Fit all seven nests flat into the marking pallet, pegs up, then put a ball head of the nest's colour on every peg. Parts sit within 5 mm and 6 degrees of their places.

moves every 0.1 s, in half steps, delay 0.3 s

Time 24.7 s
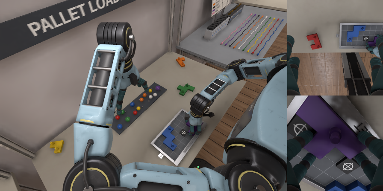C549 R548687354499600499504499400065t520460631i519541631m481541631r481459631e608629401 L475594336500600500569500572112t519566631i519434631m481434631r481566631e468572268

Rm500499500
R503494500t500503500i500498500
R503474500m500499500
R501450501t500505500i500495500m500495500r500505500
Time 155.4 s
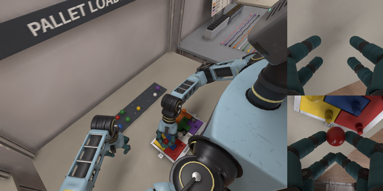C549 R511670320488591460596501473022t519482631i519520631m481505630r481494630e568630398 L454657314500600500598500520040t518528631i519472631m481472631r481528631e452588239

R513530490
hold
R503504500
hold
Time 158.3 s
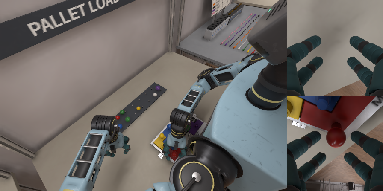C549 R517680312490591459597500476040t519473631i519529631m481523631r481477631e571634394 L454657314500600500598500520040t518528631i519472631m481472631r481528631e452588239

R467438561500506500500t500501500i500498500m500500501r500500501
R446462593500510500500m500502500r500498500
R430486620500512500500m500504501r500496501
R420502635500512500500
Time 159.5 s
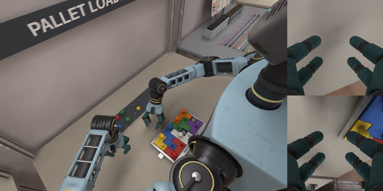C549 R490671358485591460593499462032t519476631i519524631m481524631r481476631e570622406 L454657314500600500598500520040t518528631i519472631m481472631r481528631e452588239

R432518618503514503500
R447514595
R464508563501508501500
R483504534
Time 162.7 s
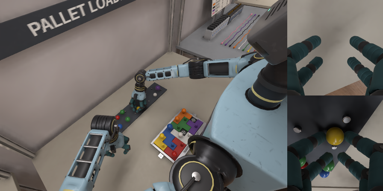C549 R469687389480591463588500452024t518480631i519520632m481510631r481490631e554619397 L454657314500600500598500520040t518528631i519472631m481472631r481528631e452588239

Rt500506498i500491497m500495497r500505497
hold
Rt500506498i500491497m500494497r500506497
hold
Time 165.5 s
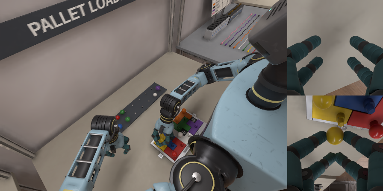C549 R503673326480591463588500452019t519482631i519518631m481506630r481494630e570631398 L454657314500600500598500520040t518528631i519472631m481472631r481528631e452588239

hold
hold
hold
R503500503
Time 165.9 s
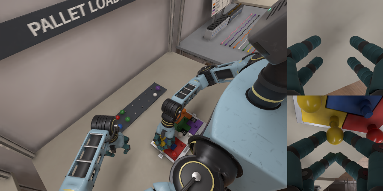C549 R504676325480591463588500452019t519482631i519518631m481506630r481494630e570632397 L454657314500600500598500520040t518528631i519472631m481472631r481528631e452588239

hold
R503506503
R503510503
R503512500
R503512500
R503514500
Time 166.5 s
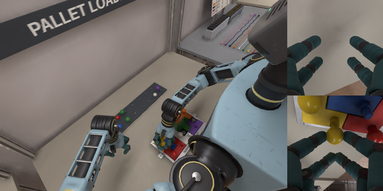C549 R504677325480591463588500452019t519482631i519518631m481506630r481494630e571632397 L454657314500600500598500520040t518528631i519472631m481472631r481528631e452588239

R503512500
R503508500
hold
hold
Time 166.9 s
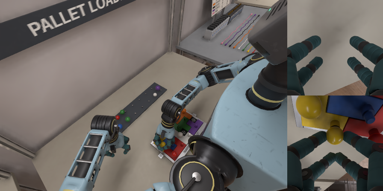C549 R504679325480591463588500452019t519482631i519518631m481506630r481494630e571632397 L454657314500600500598500520040t518528631i519472631m481472631r481528631e452588239

Rt500506498i501490496m500492496r500508496
Rt500501500i500498500m500499500r500501500
Rt500498500i500502500m500502500r500498500
Rt500496500i500504500m500504500r500496500
Rt500492500i500508500m500511500r500489500
Rt500490500i500509499m500516500r500484500
Rt500495500i500504500
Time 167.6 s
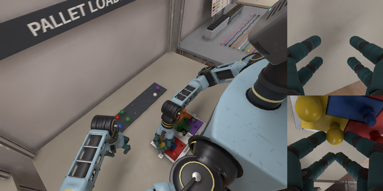C549 R504680325480591463588500452024t519480631i519520632m481508631r481492631e571632397 L454657314500600500598500520040t518528631i519472631m481472631r481528631e452588239

Rt500501500i500500499
R503490500i500498500m500505500r500495500
R503468500i500498500m500502500
R494448508500502500500t500498500i500502500m500504500r500496500
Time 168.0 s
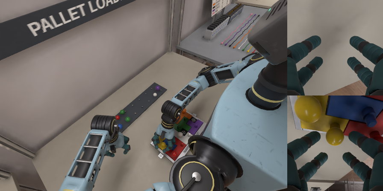C549 R504680325480591463588500452038t519472631i519527631m481522631r481478631e571632397 L454657314500600500598500520040t518528631i519472631m481472631r481528631e452588239

R474434525500504500500
R449440551500508500500r500497500
R419464577500512500500
R396488597500516500500
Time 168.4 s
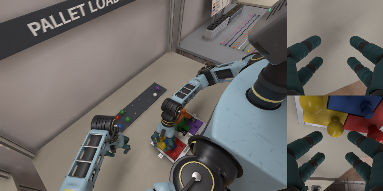C549 R502673326480591463587500451037t519473631i519526631m481526631r481474631e570630398 L454657314500600500598500520040t518528631i519472631m481472631r481528631e452588239

R382506608501518501500
R378512613500520503500
R378518615500520503500
R381520615500520503500
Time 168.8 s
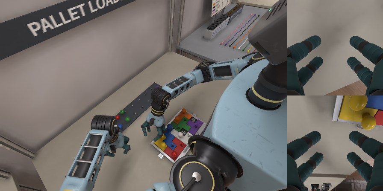C549 R487669341478591465583499445039t519472631i519528631m481527631r481473631e565626399 L454657314500600500598500520040t518528631i519472631m481472631r481528631e452588239

R385522611501520501500
R395520601503518503500
R416516580503516503500
R442512558
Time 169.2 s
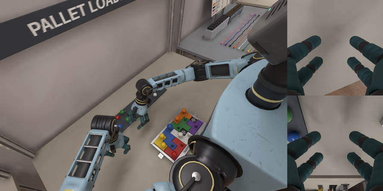C549 R467673360474591467577498436039t519472631i519528631m481527631r481473631e556622396 L454657314500600500598500520040t518528631i519472631m481472631r481528631e452588239

R470506532
R489502514503504503500
R499500504
R501500501
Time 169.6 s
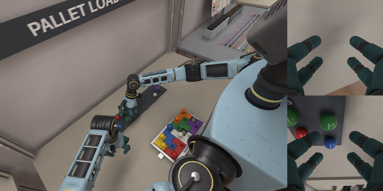C549 R455675371472591468573499431039t519472631i519528631m481527631r481473631e547617391 L454657314500600500598500520040t518528631i519472631m481472631r481528631e452588239

hold
hold
R500510497
R497524494
R494538491
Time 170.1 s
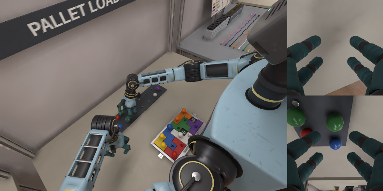C549 R455675371471591470572500431039t519472631i519528631m481527631r481473631e547617391 L454657314500600500598500520040t518528631i519472631m481472631r481528631e452588239

R493546490
R494544491
R499536493
R501524496
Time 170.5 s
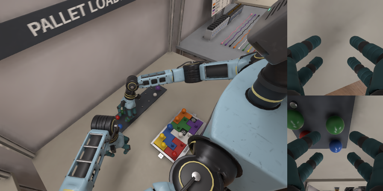C549 R453680370471591470572500431039t519472631i519528631m481527631r481473631e545618387 L454657314500600500598500520040t518528631i519472631m481472631r481528631e452588239

hold
hold
Rt500504500i500497500m500497500r500504500
Rt500505500i500495500m500495500r500505500
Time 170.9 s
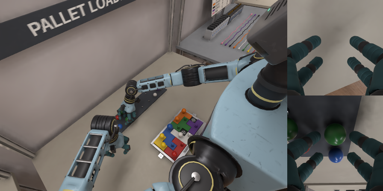C549 R453685369471591469572500431039t519472631i519528631m481527631r481473631e544619384 L454657314500600500598500520040t518528631i519472631m481472631r481528631e452588239

Rt500505500r500505500
Rt500505500i500495500m500495500r500505500
Rt500505500i500495500m500495500r500505500
Rt500501500i500499500m500495500r500505500
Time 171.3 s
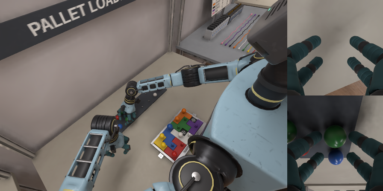C549 R452686369471591470572500431033t519476631i519525631m481524631r481476631e544619384 L454657314500600500598500520040t518528631i519472631m481472631r481528631e452588239

Ri500500499m500495500r500505500
Rm500495500r500505500
Rm500495500r500505500
Rm500495500r500505500
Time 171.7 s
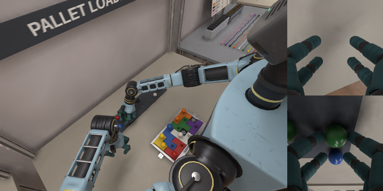C549 R452686369471591470572500431029t519478632i519524631m481519631r481481631e544619384 L454657314500600500598500520040t518528631i519472631m481472631r481528631e452588239

Ri500501500m500495500r500505500
Rm500495500r500505500
Rm500495500r500505500
Rm500495500r500505500
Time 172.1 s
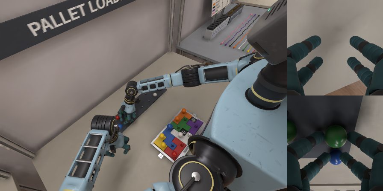C549 R452686369471591470572500431030t519478631i519524631m481514631r481487631e544619384 L454657314500600500598500520040t518528631i519472631m481472631r481528631e452588239

Rm500495500r500505500
Rm500495500r500505500
Rt500505499i500495499m500496498r500505498
Rt500509498i500488498m500490495r500510495
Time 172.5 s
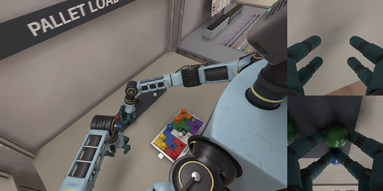C549 R452686369471591470572500431031t519478631i519525631m481508631r481492631e544619384 L454657314500600500598500520040t518528631i519472631m481472631r481528631e452588239

Rt500512496i500484496m500486492r500514492
hold
Ri500485495m500486493
R503490500
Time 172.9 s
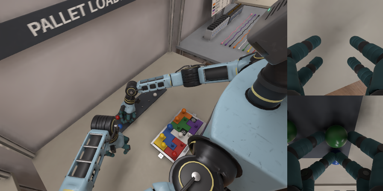C549 R452686369471591470572500431027t519480631i519524631m481506631r481494631e544619384 L454657314500600500598500520040t518528631i519472631m481472631r481528631e452588239

R503470500i500484495
R508444500500498500500
R521420499500492500500
R548414497500478500500
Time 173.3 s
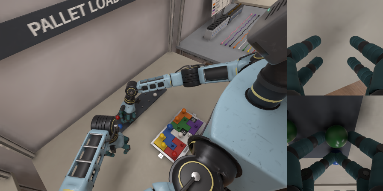C549 R452685369471591470572500431026t519481631i519523631m481506630r481495630e544618385 L454657314500600500598500520040t518528631i519472631m481472631r481528631e452588239

R589432496500456500500
R626458496499438499500
R650480495499426499500
R660490494499420499500
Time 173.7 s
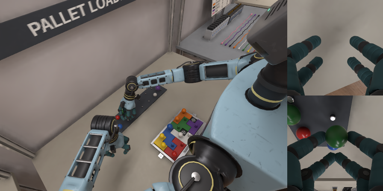C549 R456674369472591469576501435026t519481631i519523631m481506630r481495630e550617394 L454657314500600500598500520040t518528631i519472631m481472631r481528631e452588239

R664496492497418497500
R666498491497416497500
R666498491499416496500
R666496491499416496500
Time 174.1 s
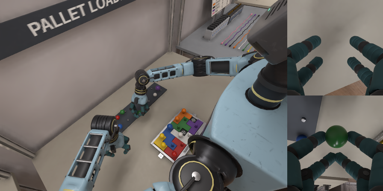C549 R480670368486591461595502470026t519481631i519523631m481506630r481495630e565619404 L454657314500600500598500520040t518528631i519472631m481472631r481528631e452588239

R666496491499416496500
R666496491499416496500
R664496489497416497500
R657500491497422497500
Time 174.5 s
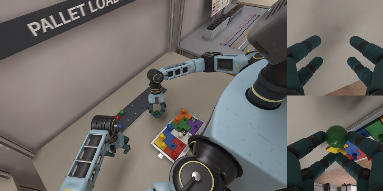C549 R506669366505591459599501515026t519481631i519523631m481506630r481495630e579619411 L454657314500600500598500520040t518528631i519472631m481472631r481528631e452588239

R637508491497430497500
R609520493499446496500
R568536495500464497500
R534540497
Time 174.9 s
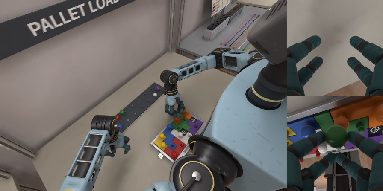C549 R532669364522591466582501557026t519481631i519523631m481506630r481495630e591616414 L454657314500600500598500520040t518528631i519472631m481472631r481528631e452588239

R514530497
R507516499
hold
hold
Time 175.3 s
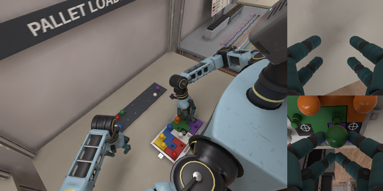C549 R543674363530591471570500572026t519481631i519523631m481506630r481495630e595617414 L454657314500600500598500520040t518528631i519472631m481472631r481528631e452588239

hold
hold
R500498500
R499498499
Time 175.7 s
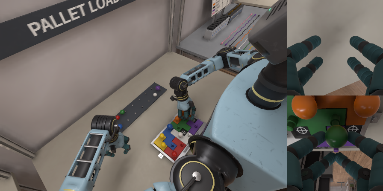C549 R544676363530591471569500572026t519481631i519523631m481506630r481495630e595617414 L454657314500600500598500520040t518528631i519472631m481472631r481528631e452588239

R499502499
R499506499
R501510499
R501510499
R501512499
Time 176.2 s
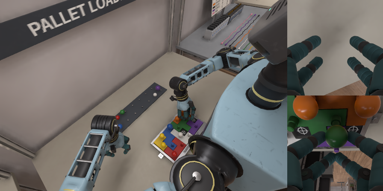C549 R543676363530591471569500572026t519481631i519523631m481506630r481495630e595618414 L454657314500600500598500520040t518528631i519472631m481472631r481528631e452588239

R501512499
R501512499
R503510500
R503508500
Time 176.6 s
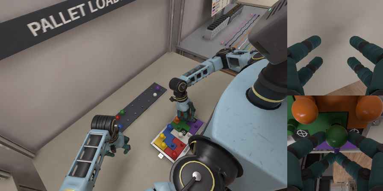C549 R543678363530591471569500572026t519481631i519523631m481506630r481495630e594618413 L454657314500600500598500520040t518528631i519472631m481472631r481528631e452588239

hold
hold
Rt500507498i500486495m500489494r500511494
Rt500503499i500494498m500495498r500505498
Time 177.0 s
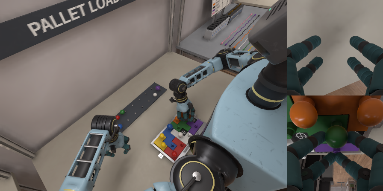C549 R543679363530591471569500572026t519481631i519523631m481506630r481495630e594619413 L454657314500600500598500520040t518528631i519472631m481472631r481528631e452588239

Rt500499500i500501500m500501500r500499500
Rt500498500i500503500m500503500r500497500
Rt500496500i500505501m500505500r500495500
Rt500489500i500511500m500519500r500481500
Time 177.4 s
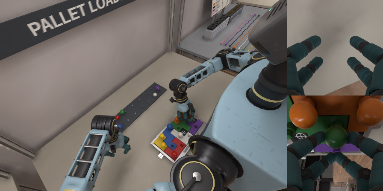C549 R543679363530591471569500572028t519480631i519524630m481506631r481494631e594619413 L454657314500600500598500520040t518528631i519472631m481472631r481528631e452588239

Rt500491500i500509500r500481500
Rt500497500i500503500m500515500
R501498499i500496500r500492500
R501480499
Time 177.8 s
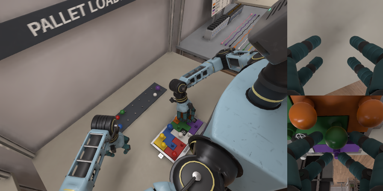C549 R543680363530591471569500572044t519471631i519532631m481520631r481480631e595619413 L454657314500600500598500520040t518528631i519472631m481472631r481528631e452588239

R501458501t500499500i500498500m500504500r500497500
R491440520500492500500r500497500
R477432542500480500500
R456450580500464500500
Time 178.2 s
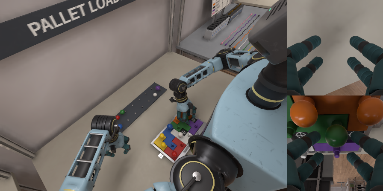C549 R543677363530591471569500572041t519472631i519529631m481527631r481473631e595618413 L454657314500600500598500520040t518528631i519472631m481472631r481528631e452588239

R437476610500452500500
R426498630500442500500e431466507
R422506640500438500500e424462502
R420510644501436499500e417450501
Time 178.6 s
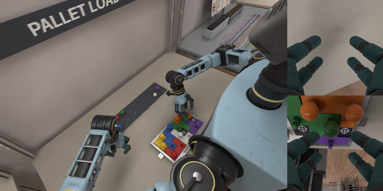C549 R537669374534591476557500582043t519470631i519530631m481529631r481471631e590614415 L454657314500600500598500520040t518528631i519472631m481472631r481528631e452588239

R422512645503436500500e415452494
R422514645504436501500
R423516647503436503500
R423516644503438503500
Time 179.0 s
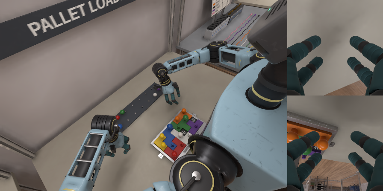C549 R525670398541590488525501597043t519470631i519530631m481529631r481470631e576607416 L454657314500600500598500520040t518528631i519472631m481472631r481528631e452588239

R426518638503440503500
R440514616504448501500
R454510590504458501500
R473506555504472501500
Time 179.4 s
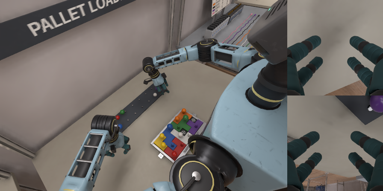C549 R512673421543590502491502600043t519470631i519530631m481529631r481470631e562603411 L454657314500600500598500520040t518528631i519472631m481472631r481528631e452588239

hold
R497502511
R501500504503498503500
hold
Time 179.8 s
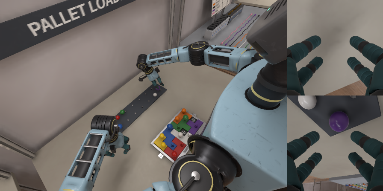C549 R506675433542590510473501596043t519470631i519530631m481529631r481470631e554603406 L454657314500600500598500520040t518528631i519472631m481472631r481528631e452588239

hold
hold
R508512500
R513526501
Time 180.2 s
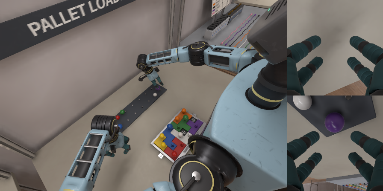C549 R506675434541591512472500596043t519470631i519530631m481529631r481470631e554603406 L454657314500600500598500520040t518528631i519472631m481472631r481528631e452588239

R517542503
R517548503
R514544503
R511534500
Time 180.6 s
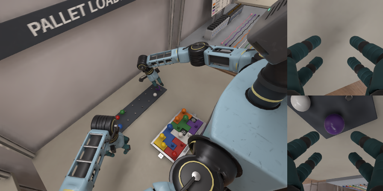C549 R507678434541591512472500596043t519470631i519530631m481529631r481470631e554604405 L454657314500600500598500520040t518528631i519472631m481472631r481528631e452588239

R508520500
R506510500
hold
Rt500505500i500495500m500495500r500505500
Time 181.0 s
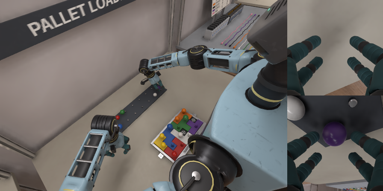C549 R508685434541591512472500596043t519470631i519530631m481529631r481470631e554607404 L454657314500600500598500520040t518528631i519472631m481472631r481528631e452588239

hold
hold
Rt500504500i500495500m500495500r500505500
Rt500504500i500495500m500495500r500505500
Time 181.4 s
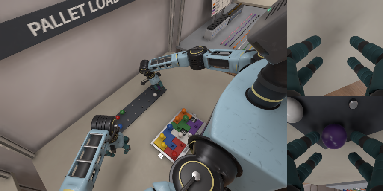C549 R508685435541591512472500596037t519474631i519527631m481527631r481473631e554607404 L454657314500600500598500520040t518528631i519472631m481472631r481528631e452588239

Rt500499500i500499500
Rt500499500i500501500m500496500r500505500
Rm500496500r500505500
Rm500496500
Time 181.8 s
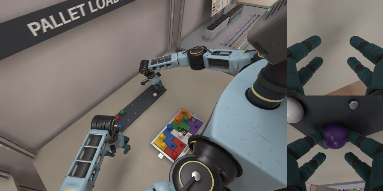C549 R508685435541591512472500596032t519476631i519525631m481522631r481478631e554607404 L454657314500600500598500520040t518528631i519472631m481472631r481528631e452588239

Rm500496500r500505500
Rm500496500r500504500
Rm500496500r500504500
Rm500496500r500504500
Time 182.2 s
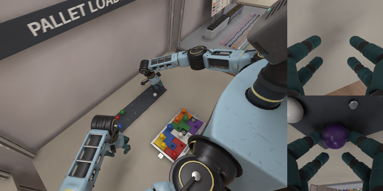C549 R508685435541591512472500596034t519475631i519526631m481517631r481483631e554607404 L454657314500600500598500520040t518528631i519472631m481472631r481528631e452588239

Rm500496500r500504500
Rm500496500r500504500
Rm500496500r500504500
Rm500501500r500504500
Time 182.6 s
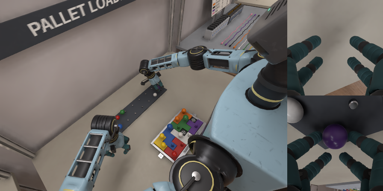C549 R508685435541591512472500596034t519475631i519526631m481514631r481487631e554607404 L454657314500600500598500520040t518528631i519472631m481472631r481528631e452588239

Rr500504500
Rr500505500
Rt500502499i500497499m500497499r500502499
Rt500506499i500491498m500491497r500506497
